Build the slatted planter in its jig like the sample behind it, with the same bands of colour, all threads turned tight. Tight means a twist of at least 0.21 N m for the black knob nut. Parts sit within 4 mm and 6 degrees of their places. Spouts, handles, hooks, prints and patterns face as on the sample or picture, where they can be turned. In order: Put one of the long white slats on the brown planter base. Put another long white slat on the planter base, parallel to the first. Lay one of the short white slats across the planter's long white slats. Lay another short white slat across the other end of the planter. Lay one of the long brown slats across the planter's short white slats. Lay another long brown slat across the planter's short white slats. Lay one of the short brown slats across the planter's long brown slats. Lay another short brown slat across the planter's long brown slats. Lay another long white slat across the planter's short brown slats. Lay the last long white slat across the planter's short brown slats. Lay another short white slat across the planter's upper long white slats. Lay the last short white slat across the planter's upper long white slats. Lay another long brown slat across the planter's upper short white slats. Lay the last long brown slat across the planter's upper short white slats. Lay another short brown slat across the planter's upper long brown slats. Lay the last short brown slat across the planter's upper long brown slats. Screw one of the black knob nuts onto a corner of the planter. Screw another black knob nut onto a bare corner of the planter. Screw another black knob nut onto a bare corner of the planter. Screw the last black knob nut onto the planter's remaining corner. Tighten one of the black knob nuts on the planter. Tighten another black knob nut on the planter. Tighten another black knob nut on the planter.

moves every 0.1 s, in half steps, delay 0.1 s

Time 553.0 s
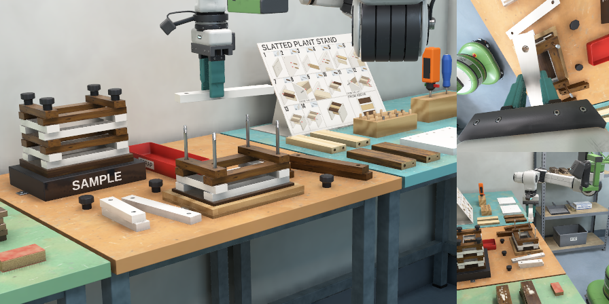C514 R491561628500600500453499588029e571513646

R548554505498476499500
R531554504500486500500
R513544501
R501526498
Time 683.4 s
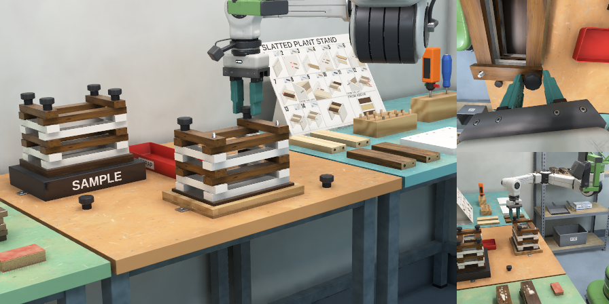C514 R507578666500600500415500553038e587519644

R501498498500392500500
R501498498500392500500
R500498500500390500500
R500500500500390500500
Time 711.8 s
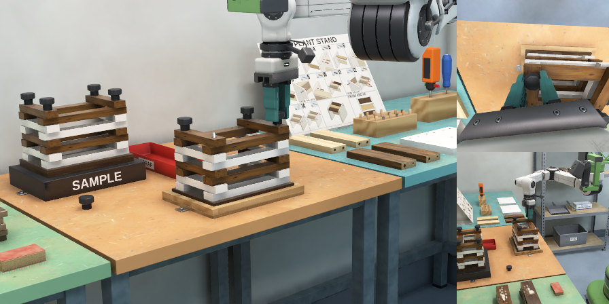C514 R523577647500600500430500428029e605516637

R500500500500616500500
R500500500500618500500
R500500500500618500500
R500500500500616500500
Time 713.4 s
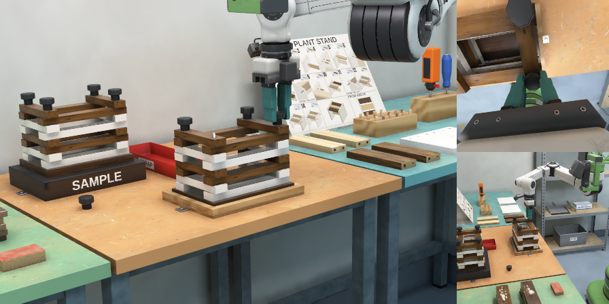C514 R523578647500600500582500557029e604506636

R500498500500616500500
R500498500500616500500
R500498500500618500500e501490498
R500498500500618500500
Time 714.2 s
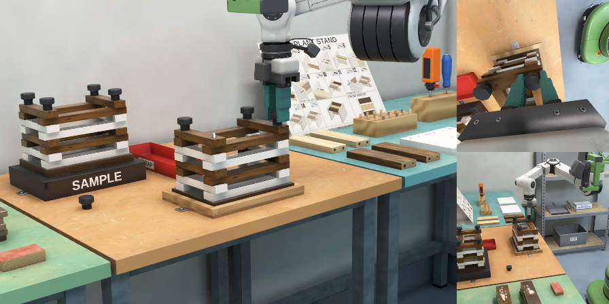C514 R523578647500600500548500412029e602500635

R500498500500570500509
R500498500500528500500
hold
hold
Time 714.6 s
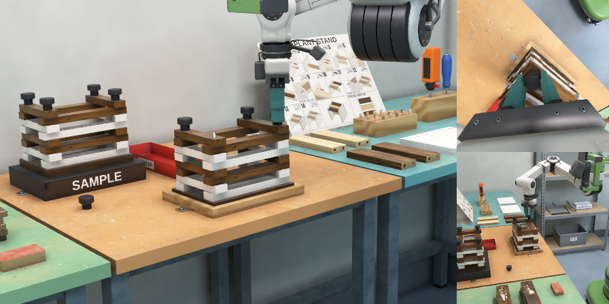C514 R523578647500600500498500400035e602497635

hold
hold
hold
R500498500500454500500
R500498500500406500500
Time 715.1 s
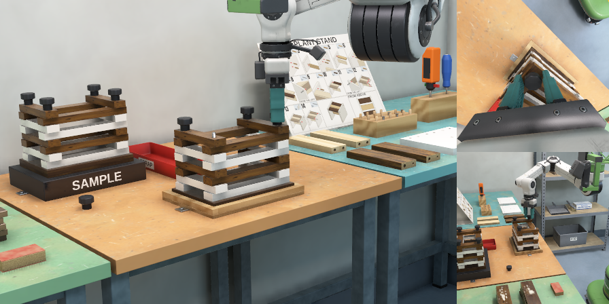C514 R523577647500600500501500400038e602496635

R500500500500384500500
R501502498500384500500
R501500498500384500500
R500498500500384500500
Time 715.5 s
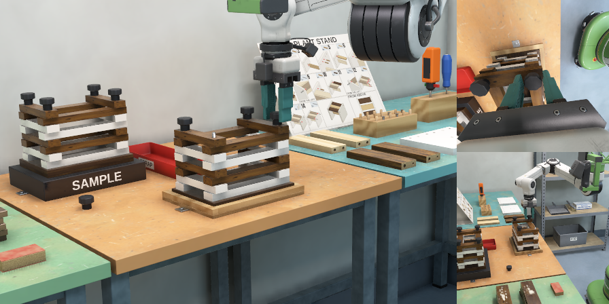C514 R523578647500600500573500431038e603500635

R500500500502384501500
R500500500502382501500
R500500500500382500500
R500500500500384500500
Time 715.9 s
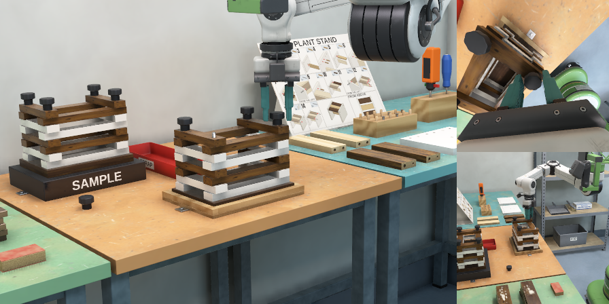C514 R523577647500600500600500508038e604504636

R500498500500384500500
R500498500500382500500e501522503
R500500500500382500500
R501500498500384500500
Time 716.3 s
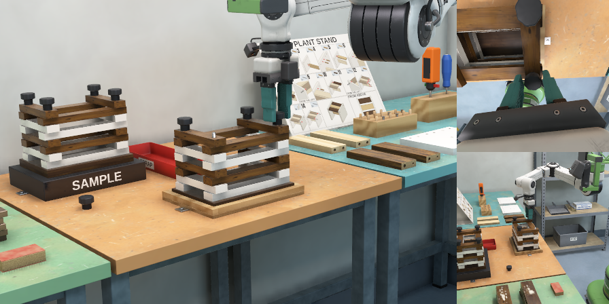C514 R523577647500600500561500579038e604507636

R501498498500384500500
R500500500500384500500
R500500500500382500500
R500500500500382500500
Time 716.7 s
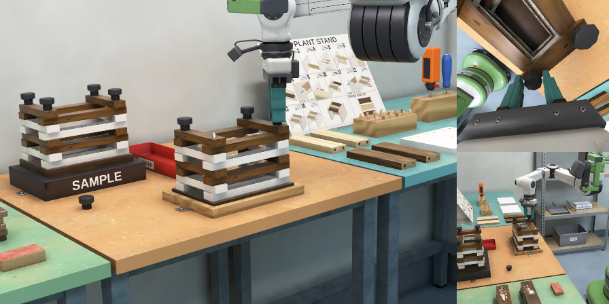C514 R523578647500600500482500598038e605510637

R500498500500384500500
R500500500500384500500
R500500500500384500500
R500500500500382500500
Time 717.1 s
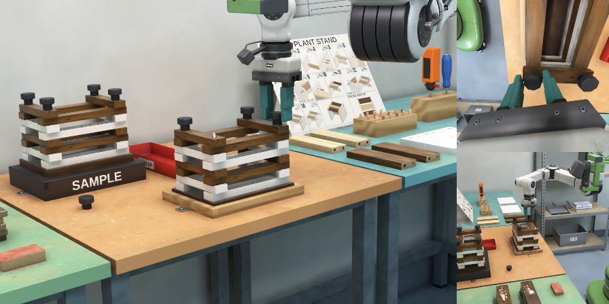C514 R523578647500600500415500553038e605513637

R500498500500382500500
R500498500500384500500
R500500500500384500500
R500500500500384500500
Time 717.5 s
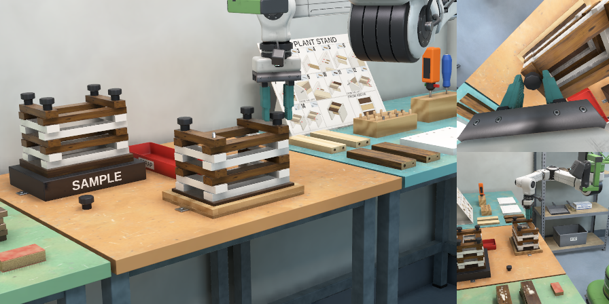C514 R523577647500600500404500473038e605514637

R501500498500382500500
R501498498500390500500
R500498500500430500500
R500500500500472500500
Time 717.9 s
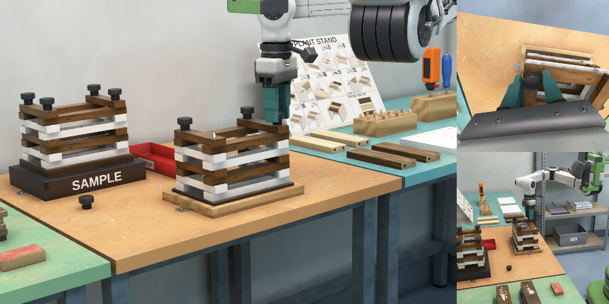C514 R523577647500600500451500413038e605516637

R500500500
R500500500500500500462
hold
hold
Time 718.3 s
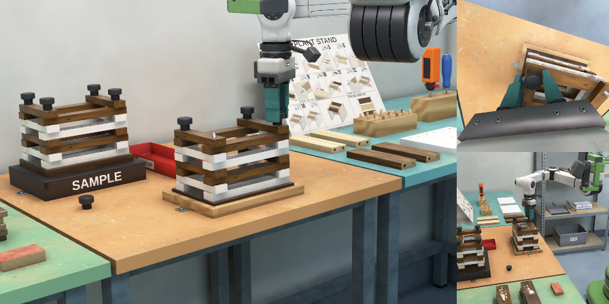C514 R523578647500600500456500410038e605516637

hold
hold
hold
R500498500500508500500
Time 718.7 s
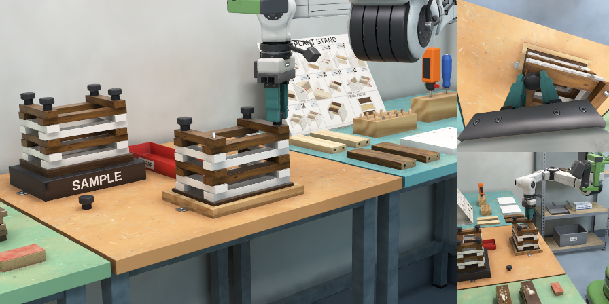C514 R523578647500600500456500410029e605516637

R500498500500546500500
R500498500500588500500
R500498500500612500500e500500500
R500498500500616500500
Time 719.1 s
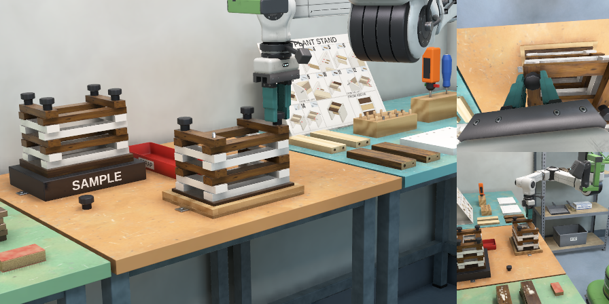C514 R523578647500600500424500435029e605515637

R500498500500618500500
R500498500500618500500
R500498500500618500500
R500498500500616500500
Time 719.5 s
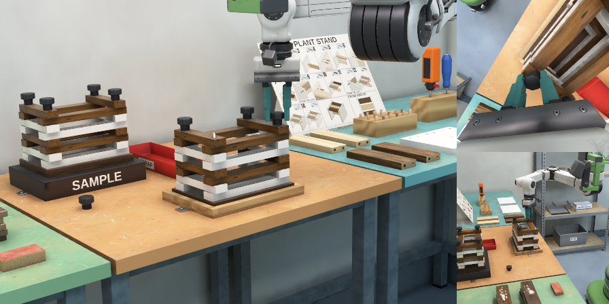C514 R523578647500600500401500514029e605514637

R500498500500616500500
R500498500500616500500
R500498500500618500500
R500498500500618500500
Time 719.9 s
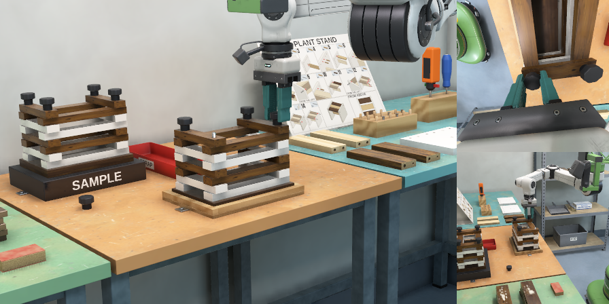C514 R523578647500600500443500582029e605512637

R500498500500618500500
R500498500500616500500
R500498500500616500500
R500498500500616500500
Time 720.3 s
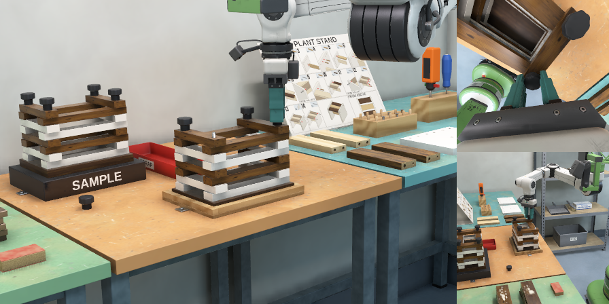C514 R523578647500600500523500597029e604509636

R500498500500618500500
R500498500500618500500e498492499
R500498500500618500500
R500498500500616500500
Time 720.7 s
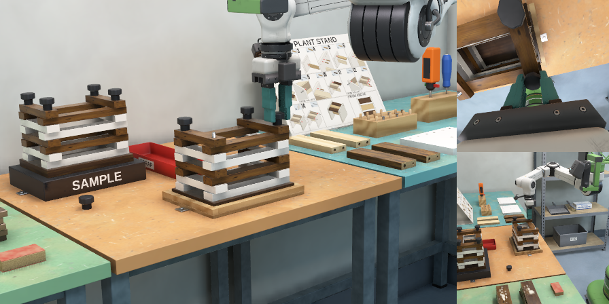C514 R523578647500600500588500548029e604507636

R500498500500616500500
R500498500500618500500
R500498500500618500500
R500498500500618500500
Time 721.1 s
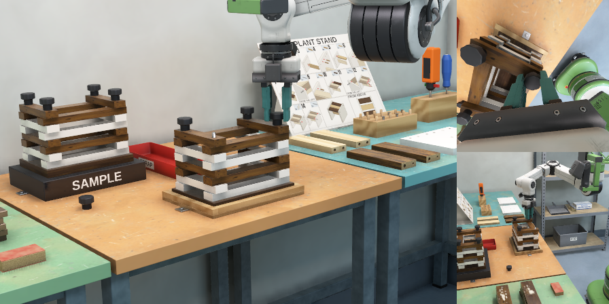C514 R523578647500600500594500467029e603504636

R500496500500616500500
R500496500500616500500
R500496500500616500500e499484497
R500496500500610500514
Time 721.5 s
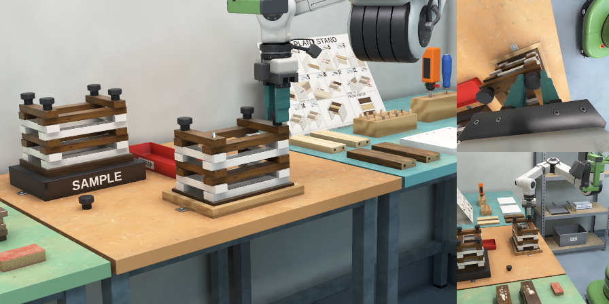C514 R523578647500600500539500408029e602499635

R500496500500572500500
hold
hold
hold
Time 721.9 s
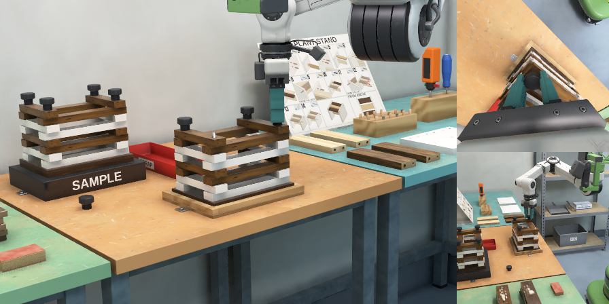C514 R523578647500600500498500400033e602497635

R503500499500500500500
hold
R500500500
hold
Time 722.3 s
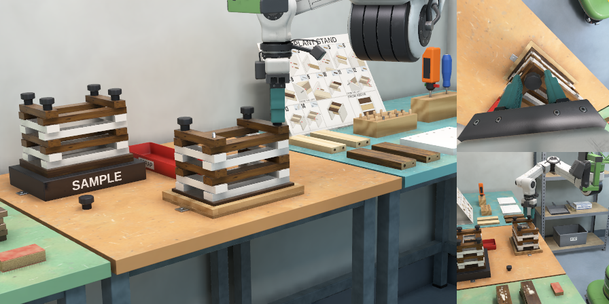C514 R523577647500600500498500400043e602497635

hold
hold
R501478498
R495456497500496500505
R468444494500480500500
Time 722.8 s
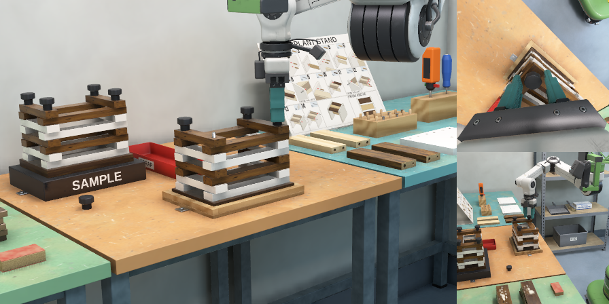C514 R523576647500600500498500400043e602496635

R434448489500458500500
R415462485500432500500
R409478482500412500500
R406490483500402500500
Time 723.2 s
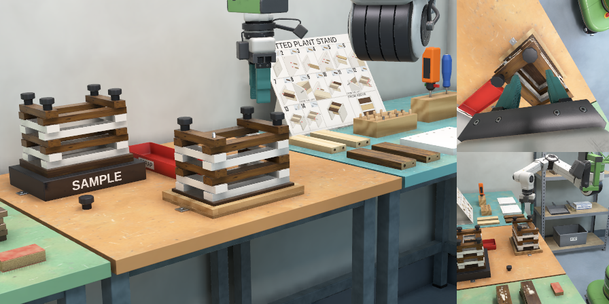C514 R512566645500600500526500403048e593493637

R406496483502400501500
R408500484502400501500
R408504484500400500500
R406506483500400500500
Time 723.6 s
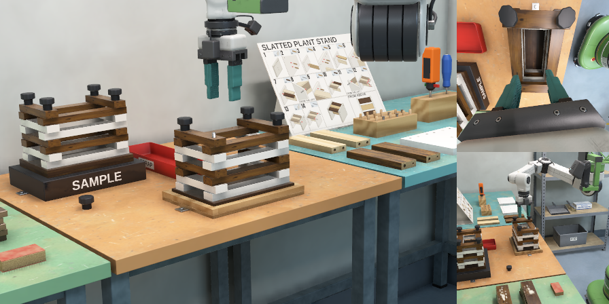C514 R493565641500600500583500444048e575497643

R406508483500400500500
R409512482501400503500
R408516484501400503500
R408518484500400500500
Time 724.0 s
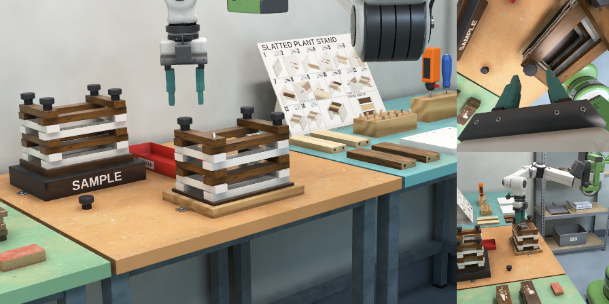C514 R473567638500600500599500512048e555503645

R410520485500400500500
R413526484500400500500
R413530484501400503500
R415536485501398503500
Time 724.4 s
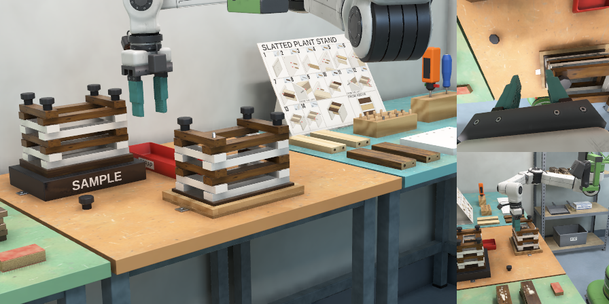C514 R454571635501600499567500574048e536509642

R418540486501398503500
R421548485502400501500
R425554485502400501500
R433562489500400500500
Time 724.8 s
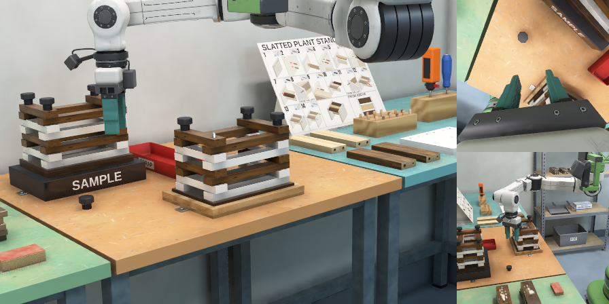C514 R437580632500600500501500600048e519516636

R441570490500400500500
R453580492499408502500
R465582495501420503500
R480570500501446503500
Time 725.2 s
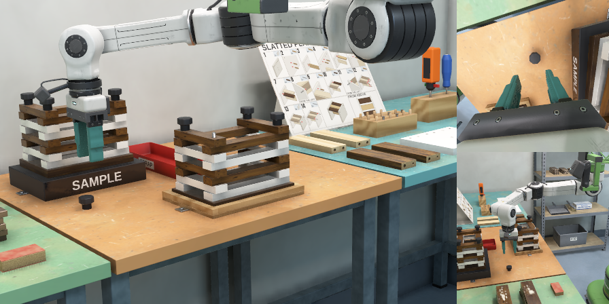C514 R424594629501600500436501577048e506526627

R492550498502472501500
R499526502
R500508500500498500500
R500500500
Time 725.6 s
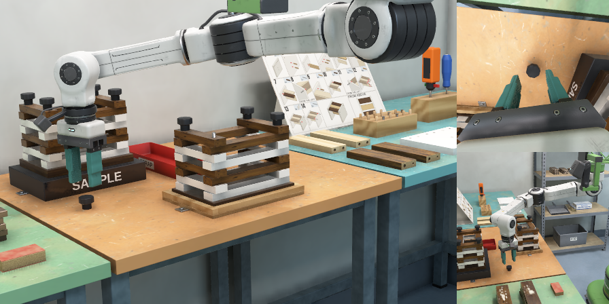C514 R422605629500600500419500558048e503532624

hold
hold
R500512500500502500500
R500528500500504500500
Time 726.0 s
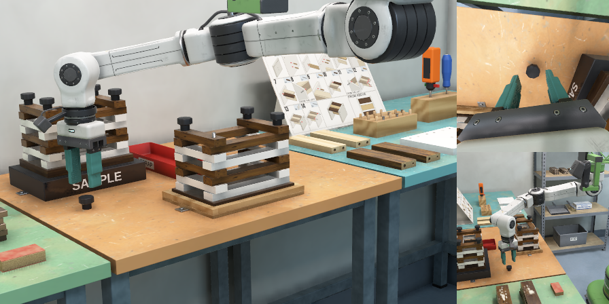C514 R422606629500600500419500558048e503532624

R501540498500506500500
R501540498
R500536500
R500530500500502500460
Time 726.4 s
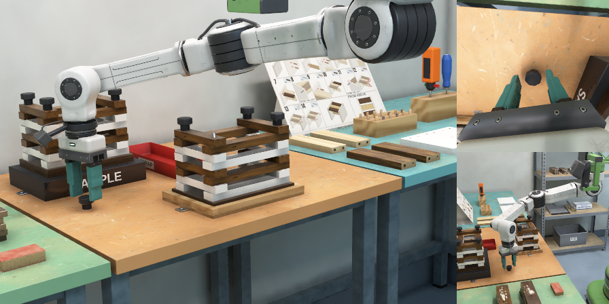C514 R422614629500600500420500560048e502536623

R500516500500500500460
R500506500500500500460
hold
R500498500499500502460
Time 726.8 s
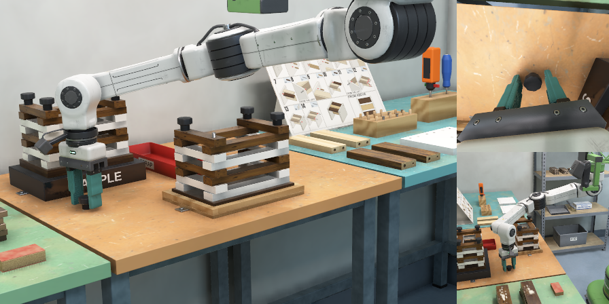C514 R422617629501600500421500561040e501539621

R500498500499500502465
hold
hold
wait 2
R504480500500498500500
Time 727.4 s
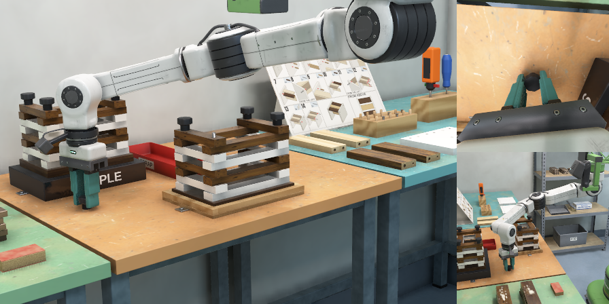C514 R421617629500600500421500561028e502539622

R512458497500492500500
R533438495500470500500
R556428493501446498500
R575424491501428498500
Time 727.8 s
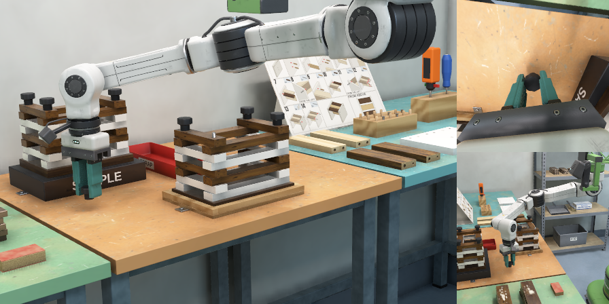C514 R424610629500600500415500553028e506534626

R583426488500420500500
R587430488498416499500
R591432489499414497500
R594436488499414497500
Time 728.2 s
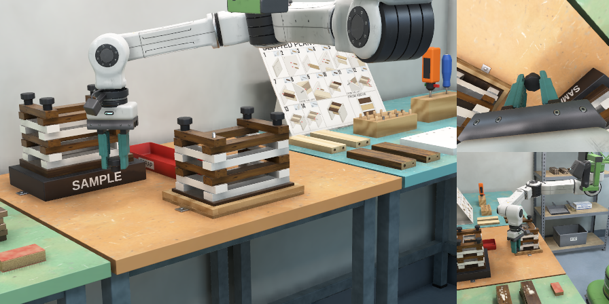C514 R441595627499600501400499502028e522524638

R594438488499416497500e583470530
R596442487499416497500
R596444487500414500500
R599448486500414500500
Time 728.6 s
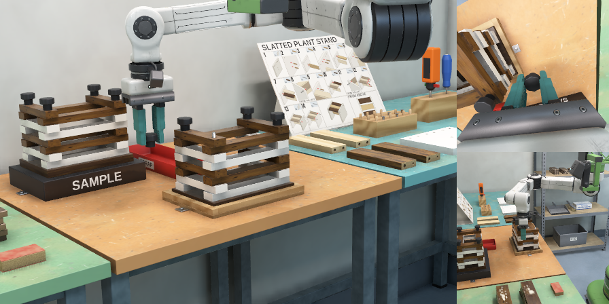C514 R460582624500600500417500445028e540517644

R599452486499416497500
R599464486499422497500
R594480488499430497500
R568502492500454500500
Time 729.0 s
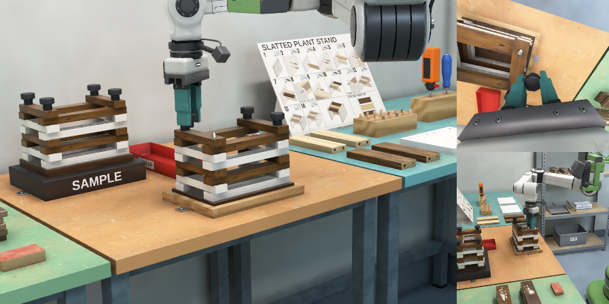C514 R480573621500600500462500408028e559511646

R538518493500476500500
R515518496
hold
hold
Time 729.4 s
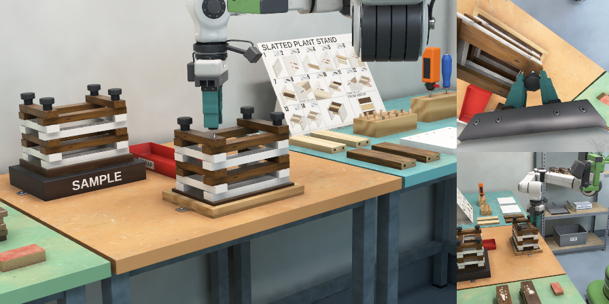C514 R490574620500600500483500401028e568513646

hold
R502504501
R501510503
R500514500
R500514500498508499500
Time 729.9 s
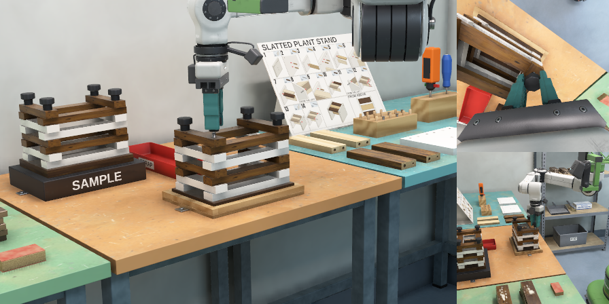C514 R490576620500600500483500401028e568514647

R500508500500544500500
R500502500500586500500
R500500500500608500500
R500500500500612500500
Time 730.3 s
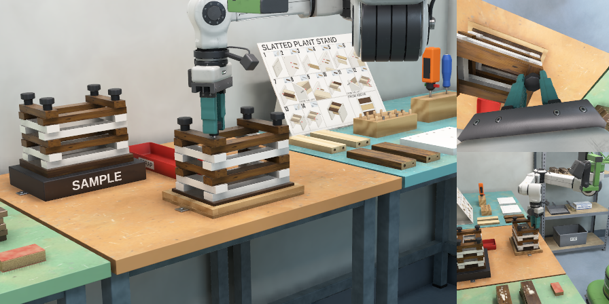C514 R490577620500600500455500411028e568514647

R500500500500612500500
R499500502500614500500
R499500502500614500500
R500500500500612500500
